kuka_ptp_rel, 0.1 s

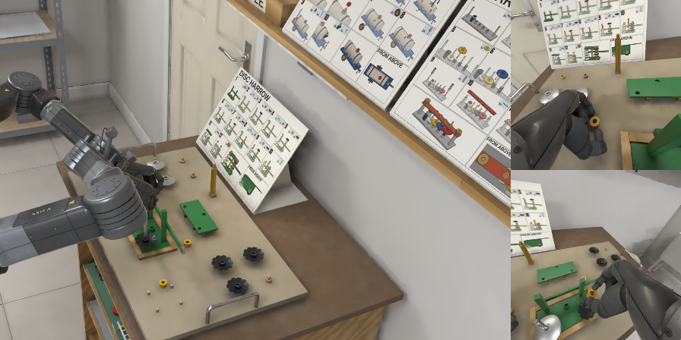R joints 122 25 -107 122 -115 89 -29, 481 -56 163, 31 30 -90, 71 -71 0, 6, tips 16 32 124, 16 61 125, 7 45 62, -10 43 56, -22 42 51. L joints 92 45 -102 108 38 -61 116, 571 139 20, 18 -38 -91, -90 -43 0, 17, tips 17 -24 107, 17 -69 108, 6 -43 74, -10 -40 66, -21 -39 60. Torso joints 213. Base. Camera 64 -1255 1157, 43 70 -56, 88 -46 9

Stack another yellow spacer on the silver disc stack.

R: PTP_REL {A1 -0.78, A2 -0.15, A3 -0.58, A4 0.09, A5 -1.02, A6 -0.19, A7 0.59}
R: GRIP(0.0)
L: PTP_REL {A1 -0.06, A2 0.01, A3 0.00, A4 -0.01, A5 -0.06, A6 0.03, A7 0.01}
L: GRIP(9.8)
L: SET_thumb({thumb_x 0.0, thumb_y -1.0, thumb_z 0.0})
L: SET_index({index_x 0.0, index_y 1.3, index_z 0.0})
